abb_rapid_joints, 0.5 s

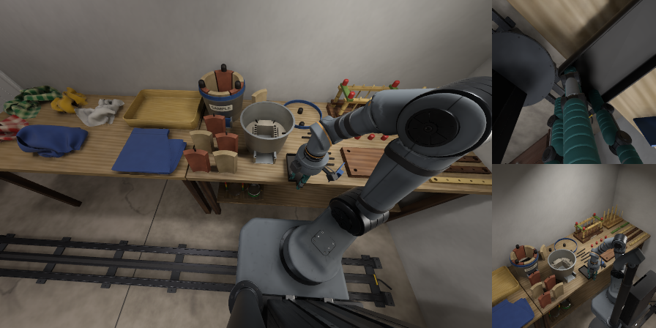R joints 50 -77 2 146 -11 37 -71, 340 -31 45, 1 -1 -100, 100 0 1, 40. Torso joints 595. Base. Camera 9 172 675, 54 3 -84, 6 -100 0
MoveAbsJ [49.5,-77.1,1.6,145.9,-11.1,37.4,-70.9], vmax, fine, tool0;
g_MoveTo 39.8;
Set_torso [594.9];
Set_base [0.0,0.0,0.0];

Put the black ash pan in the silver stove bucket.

MoveAbsJ [56.0,-111.2,7.8,137.5,-10.6,40.2,-45.2], vmax, fine, tool0;
g_MoveTo 31.1;
Set_base [0.0,-0.2,0.0];
